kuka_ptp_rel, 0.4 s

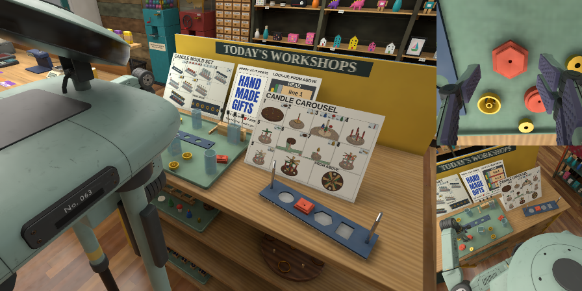R joints -93 101 78 107 75 98 80, 589 288 70, -1 -1 -100, -99 10 0, 68. Torso joints 619. Base. Camera -120 -442 652, 72 40 -56, 48 -88 -2

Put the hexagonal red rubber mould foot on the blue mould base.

PTP_REL {A1 -0.18, A2 -0.44, A3 0.54, A4 0.33, A5 0.55, A6 -0.43, A7 0.04}
